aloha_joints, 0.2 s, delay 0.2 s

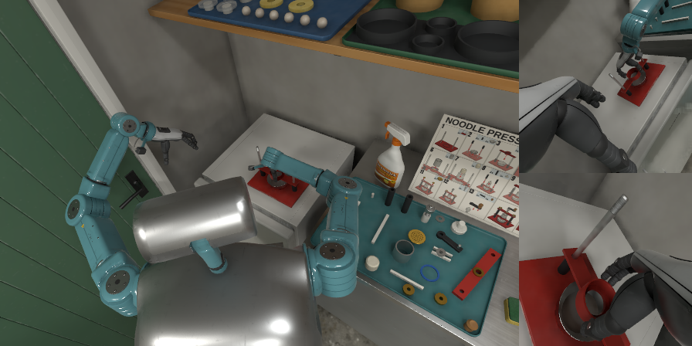R joints 72 23 -72 80 34 -77 66, 617 -128 28, 0 0 -100, 98 -18 0, 72, tips 15 3 125, 24 90 125, 7 90 125. L joints 94 42 -60 81 97 -84 -20, 552 198 271, 0 0 -100, -50 86 0, 96, tips 15 12 123, 21 -106 124, 4 -106 125. Torso joints 341. Base. Camera -199 -162 986, 65 8 -76, -5 -99 -15
[1.635, 0.725, -1.039, 1.408, 1.691, -1.459, -0.350, 1.00, 0.015, 0.012, 0.123, 0.021, -0.106, 0.124, 0.004, -0.106, 0.125, 1.249, 0.396, -1.265, 1.390, 0.587, -1.340, 1.154, 0.75, 0.015, 0.003, 0.125, 0.024, 0.090, 0.125, 0.007, 0.090, 0.125, 0.341, 0.000, 0.000, 0.000]

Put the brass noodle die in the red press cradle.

[1.635, 0.725, -1.039, 1.408, 1.691, -1.460, -0.350, 1.00, 0.015, 0.012, 0.123, 0.021, -0.106, 0.124, 0.004, -0.106, 0.125, 1.266, 0.401, -1.253, 1.407, 0.602, -1.367, 1.145, 0.77, 0.015, 0.002, 0.124, 0.024, 0.091, 0.125, 0.006, 0.091, 0.125, 0.341, 0.000, 0.000, 0.000]
